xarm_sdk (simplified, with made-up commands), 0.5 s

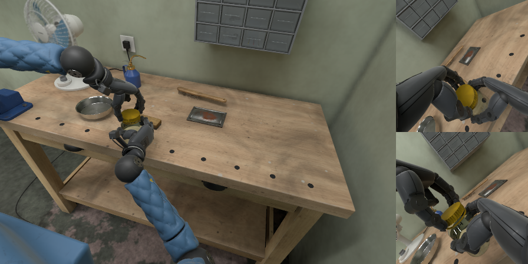R 572 45 90, 51 83 -23, 85 -52 0, 59, tips 17 10 124, 27 85 125, 6 86 125, -16 88 121. L 570 38 147, 0 3 -100, -92 39 1, 53, tips 16 -12 124, 27 -82 125, 6 -80 125, -13 -40 59. Camera 91 -314 544, 74 18 -64, 28 -96 5
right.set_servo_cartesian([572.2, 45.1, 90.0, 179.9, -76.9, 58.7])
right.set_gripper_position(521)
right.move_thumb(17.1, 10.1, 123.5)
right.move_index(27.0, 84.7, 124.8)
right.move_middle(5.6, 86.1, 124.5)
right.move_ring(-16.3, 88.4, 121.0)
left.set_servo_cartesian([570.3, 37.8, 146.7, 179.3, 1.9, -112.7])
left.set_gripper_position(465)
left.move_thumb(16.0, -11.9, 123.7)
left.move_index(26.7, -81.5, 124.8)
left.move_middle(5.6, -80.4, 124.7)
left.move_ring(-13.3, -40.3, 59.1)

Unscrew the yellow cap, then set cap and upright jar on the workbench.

right.set_servo_cartesian([572.2, 44.9, 90.2, 180.0, -76.9, 58.6])
right.set_gripper_position(388)
right.move_thumb(20.4, 45.0, 116.5)
right.move_index(26.2, 67.0, 123.3)
right.move_middle(4.6, 76.1, 123.3)
right.move_ring(-16.3, 81.6, 121.0)
left.set_servo_cartesian([571.4, 36.1, 148.8, 181.3, 1.3, -53.2])
left.set_gripper_position(335)
left.move_thumb(19.8, -43.0, 117.1)
left.move_index(25.7, -66.2, 122.9)
left.move_middle(5.6, -66.6, 121.5)
left.move_ring(-13.4, -42.4, 56.6)
